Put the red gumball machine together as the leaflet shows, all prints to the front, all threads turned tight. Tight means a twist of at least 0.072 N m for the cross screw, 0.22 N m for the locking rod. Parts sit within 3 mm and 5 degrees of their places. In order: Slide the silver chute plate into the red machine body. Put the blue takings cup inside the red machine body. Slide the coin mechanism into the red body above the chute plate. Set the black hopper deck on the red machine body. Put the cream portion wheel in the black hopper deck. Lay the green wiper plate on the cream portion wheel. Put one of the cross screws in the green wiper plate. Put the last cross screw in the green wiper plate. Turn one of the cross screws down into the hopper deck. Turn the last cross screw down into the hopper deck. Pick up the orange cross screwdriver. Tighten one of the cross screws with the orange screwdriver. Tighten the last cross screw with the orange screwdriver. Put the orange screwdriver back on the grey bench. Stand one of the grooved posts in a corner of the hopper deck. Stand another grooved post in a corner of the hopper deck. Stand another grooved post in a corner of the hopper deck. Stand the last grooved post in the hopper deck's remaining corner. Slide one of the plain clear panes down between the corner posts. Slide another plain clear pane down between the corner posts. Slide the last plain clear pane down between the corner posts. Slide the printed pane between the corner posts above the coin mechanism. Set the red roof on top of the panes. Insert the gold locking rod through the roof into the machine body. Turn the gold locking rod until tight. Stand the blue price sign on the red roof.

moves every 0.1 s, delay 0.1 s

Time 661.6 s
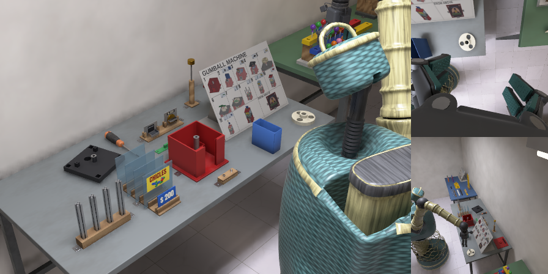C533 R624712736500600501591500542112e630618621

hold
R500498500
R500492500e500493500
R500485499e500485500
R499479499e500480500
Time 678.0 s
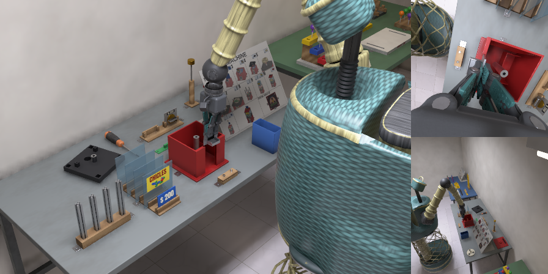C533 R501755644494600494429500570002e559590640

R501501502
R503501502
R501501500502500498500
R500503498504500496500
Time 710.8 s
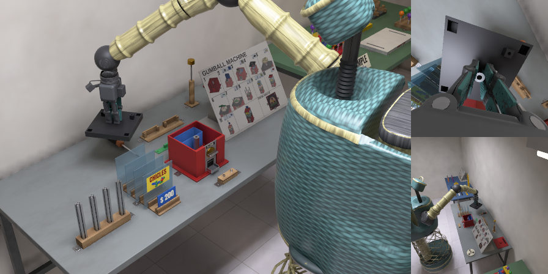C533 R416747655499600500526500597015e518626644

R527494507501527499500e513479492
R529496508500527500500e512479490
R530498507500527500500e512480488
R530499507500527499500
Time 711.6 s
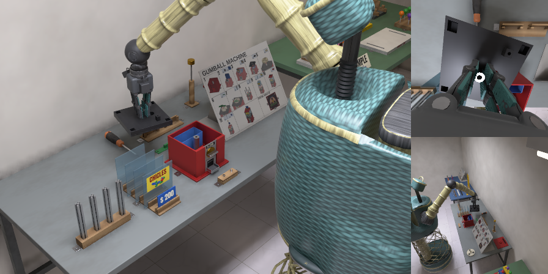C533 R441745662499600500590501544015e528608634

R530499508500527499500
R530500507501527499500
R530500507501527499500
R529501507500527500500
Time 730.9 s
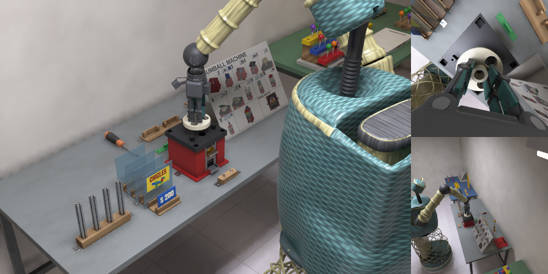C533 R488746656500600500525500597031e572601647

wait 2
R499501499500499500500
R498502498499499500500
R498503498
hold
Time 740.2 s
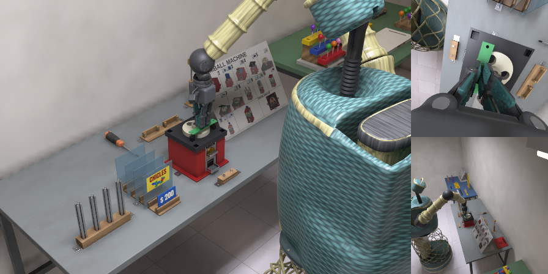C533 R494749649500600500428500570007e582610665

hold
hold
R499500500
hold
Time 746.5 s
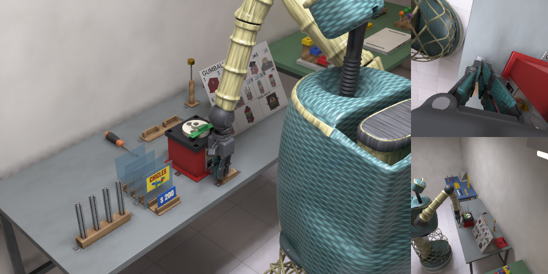C533 R510784625500600501428500570008e550614641

R500450499e549476520
R500448499e549478518
R500448500e548480515
R500451501e544482512
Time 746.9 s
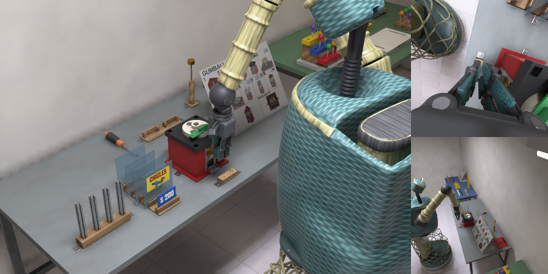C533 R510763625500600501428499570008e570603648

R499460504e536489511
R497471508e526494509
R497483509500504500500e515496505
R497491507500509500500e506496499
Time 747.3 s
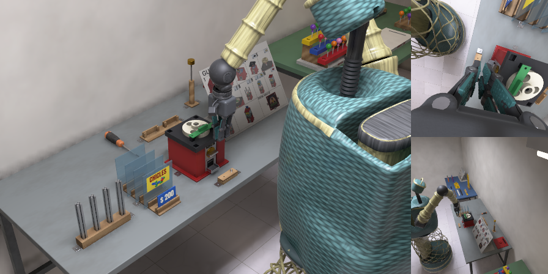C533 R510745626500600500428500570008e586597652

R497494510500517500500
R495494515500525500500
R493495523500532500500
R492497529500536500500
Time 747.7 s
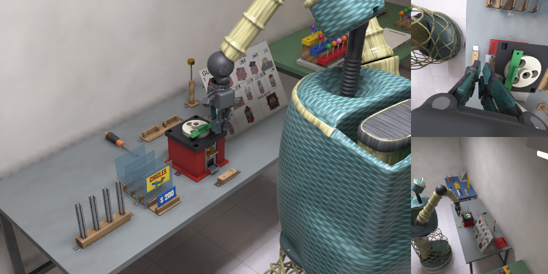C533 R508741631500600500448500585008e588595649

R491499531501537500500
R490499531501537500500e490497488
R490499531501537500500
R492500532501536500500
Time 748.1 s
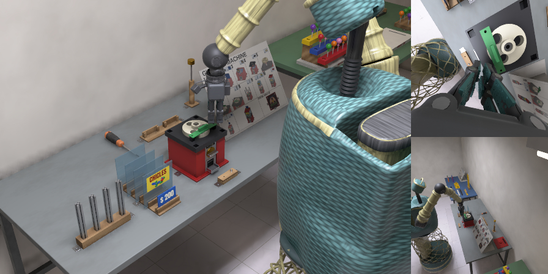C533 R504741645500600500502500600008e585593644

R492501530501536500500
R492501527500534500500
R493503520501527501500
R496506513501520501500
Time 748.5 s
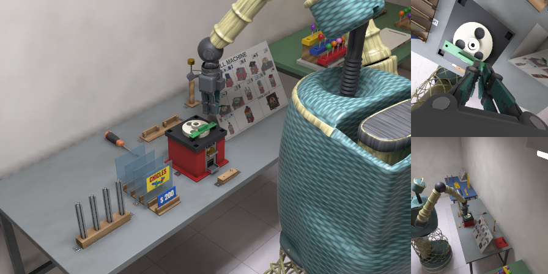C533 R501741658500600500554500584008e578593640

R498509508501511500500
R499513506500504500500
R499515505
R499514502
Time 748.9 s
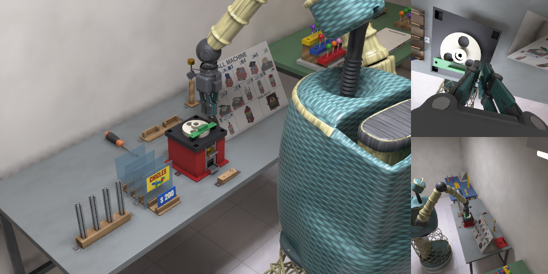C533 R499745663500600501570500572008e573595639

R500508500
R500502499
hold
hold
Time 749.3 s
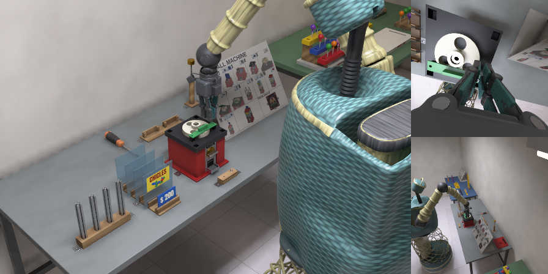C533 R499749663500600500570500572008e571597640

hold
hold
hold
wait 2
R503500497
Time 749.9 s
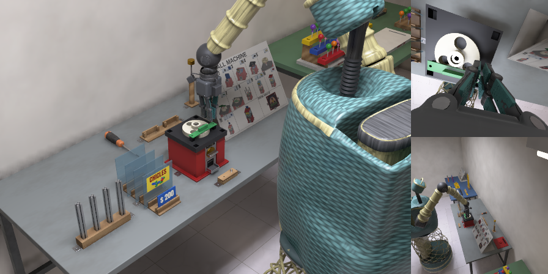C533 R499749663500600500570500572008e571597640

R506501495
R504502496
R501502498
R500503500
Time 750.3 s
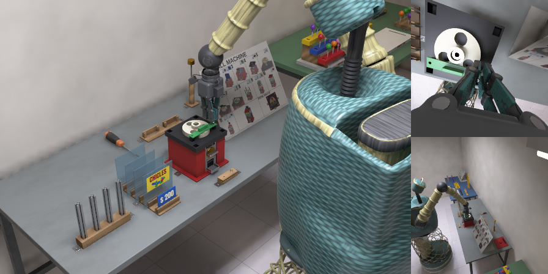C533 R501750662499600500570500572008e571597639

R500503500
R500503500
R500503500
R500502500
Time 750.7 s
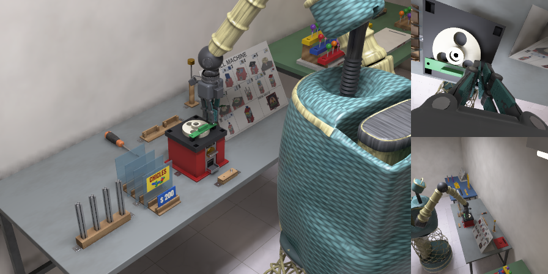C533 R501751662500600500570500572008e571597639

hold
hold
R500503500
R500505500
R500504500
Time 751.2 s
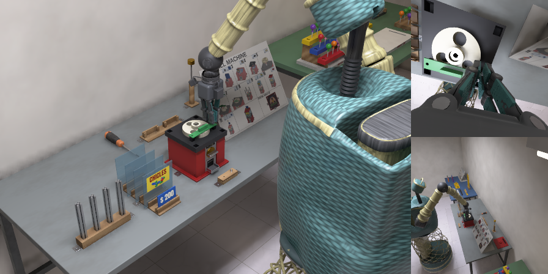C533 R501752662500600500570500572008e570598640

hold
hold
R500500499500500500510
R500500499500500500507
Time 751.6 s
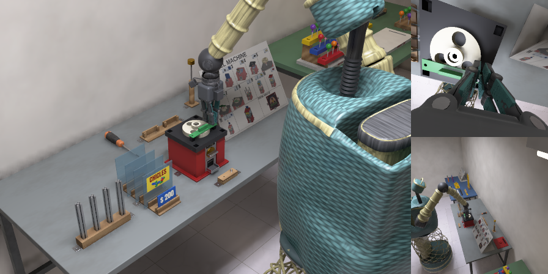C533 R501753662500600500570500572008e569598640

hold
hold
R500494500e505498502
R501484499
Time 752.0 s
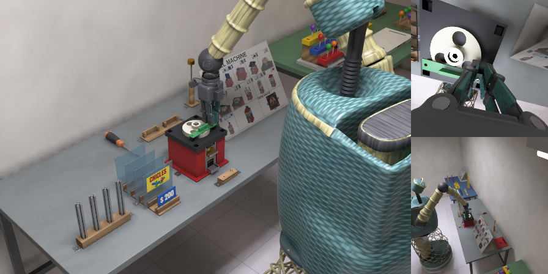C533 R501753662500600500570500572015e569598640

R502480497500499500529
R503483494500498500500
R503489493500493499500
R504493492500485499500
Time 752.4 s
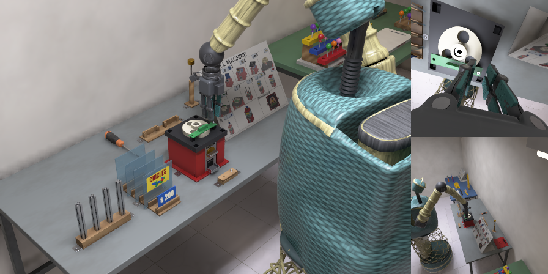C533 R502746661499600500569500573036e574594638

R507496487500476500500
R511497481499467500500
R513498477499463500500
R513500474500462500500e519501516
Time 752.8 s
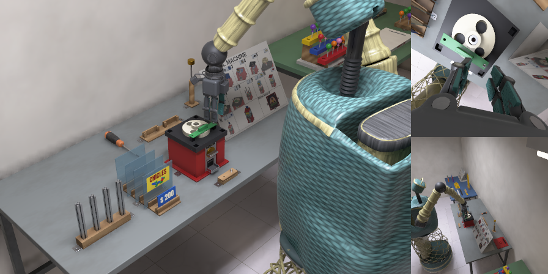C533 R505743655500600500539500592044e581593641

R513500473500461500500
R514500474500461500500
R513501476499462500500
R512503478499462499500
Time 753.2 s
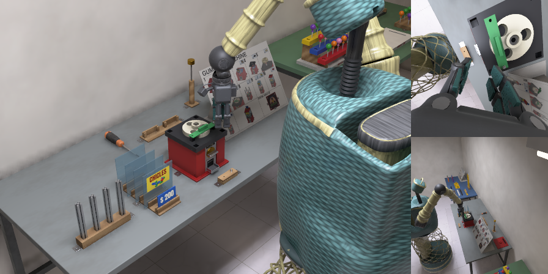C533 R511743643500600501480499598044e588593648

R510505482500466499500
R507507486500473500500
R504507490499482500500e501509513
R504509492499491500500e497507508
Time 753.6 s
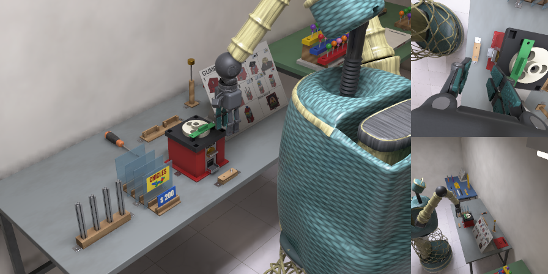C533 R515746635500600501434499575044e591596654

R504518494500497500500e486506501
R503530494e473509496
R501542496500500500500e462514493
R501550498
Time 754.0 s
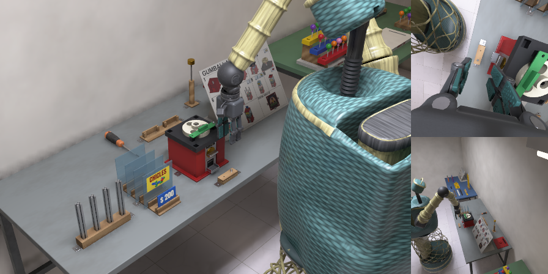C533 R517754632500600500428500570044e585600655

R501551500
R500548500
R500539500
R500526500
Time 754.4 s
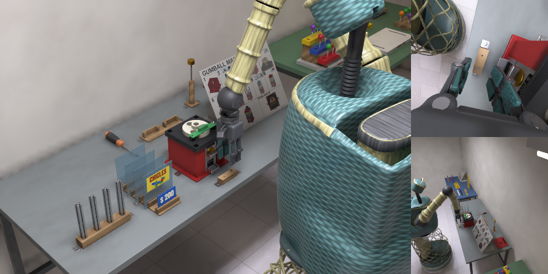C533 R517776632500600500428500570044e564609651

R500514500
hold
hold
hold
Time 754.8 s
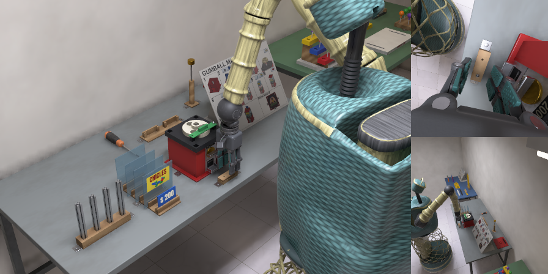C533 R517784632500600500428500570044e556613647

hold
hold
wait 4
R501506500500500500474
R501512500
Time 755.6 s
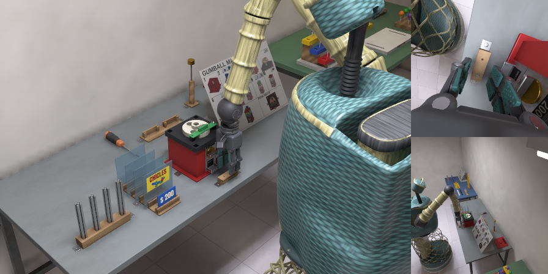C533 R517784632500600500428500570044e556613647

R500513500
R499509500
R500504500
hold
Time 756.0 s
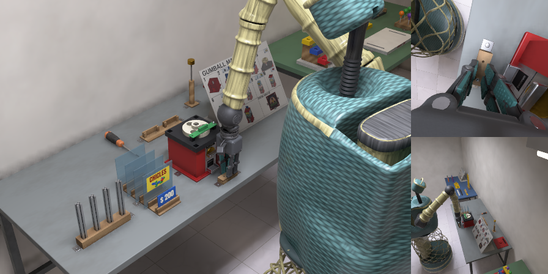C533 R517789632500600500428500570018e550616645

hold
R500500500500500500482
hold
hold
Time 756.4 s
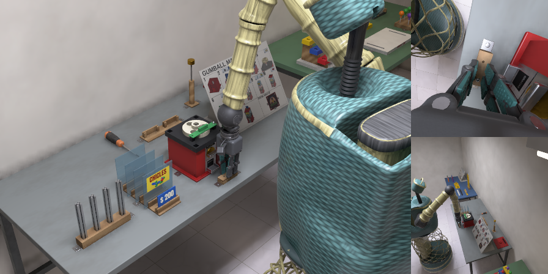C533 R517789632500600500428500570014e550616644

hold
hold
hold
R500489500
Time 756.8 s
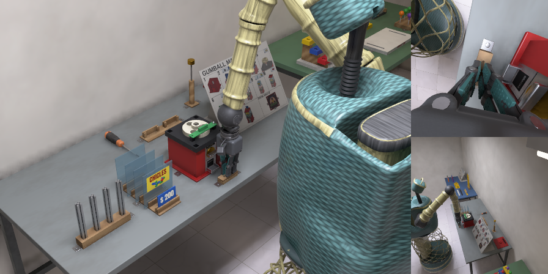C533 R517789632500600500428500570008e550616644

R499477500e525487514
R500464499e539481520
R501456499e547478519
R500450500e551477518
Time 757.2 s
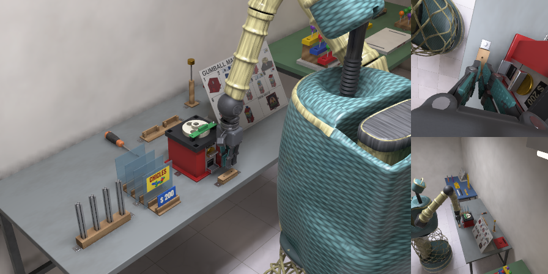C533 R517777632500600500428499570008e560611648

R499449500e551479516
R500449500e549482512
R499451499e545485509
R495460499e533490506
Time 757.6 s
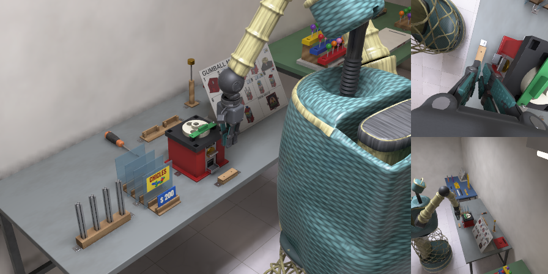C533 R517754632499600501428499570008e582600654

R491471500e520496505
R488482501500495499500
R485489501500489500500
R476493501500480500500
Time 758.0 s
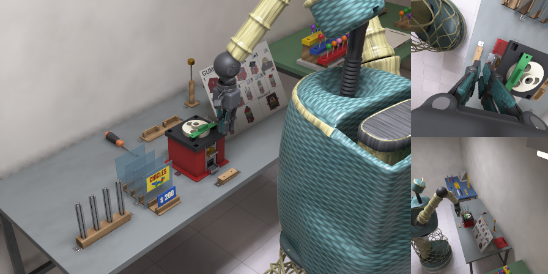C533 R513743632500600500424500565008e592597656

R466494502500473500500
R456498502499468500500
R452501503500466500500
R461503502500471500500e477529518
